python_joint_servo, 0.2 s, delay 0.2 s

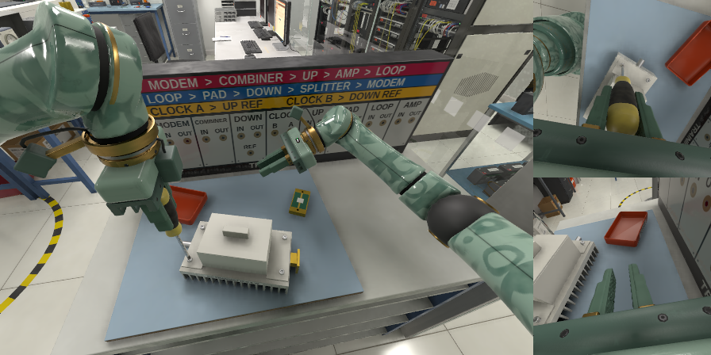R joints 65 26 -48 71 -96 89 86, 569 -53 128, -9 88 -46, 100 10 0, 20. L joints 100 34 -72 122 151 -134 -129, 379 119 220, 0 0 -100, 100 5 0, 29. Torso joints 302. Base. Head -7 44. Camera 162 -10 492, 71 -9 -70, -12 -99 0
right.servo_j([1.134, 0.452, -0.836, 1.236, -1.683, 1.549, 1.495])
right.gripper.move(0.020)
left.servo_j([1.742, 0.598, -1.250, 2.127, 2.631, -2.334, -2.244])
left.gripper.move(0.029)
torso.move(0.302)
base.move(0.000, 0.000, 0.000)
head.move(-0.124, 0.770)

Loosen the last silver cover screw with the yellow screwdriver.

right.servo_j([1.135, 0.451, -0.836, 1.233, -1.682, 1.549, 1.494])
left.servo_j([1.778, 0.612, -1.306, 2.126, 2.585, -2.252, -2.051])
left.gripper.move(0.000)
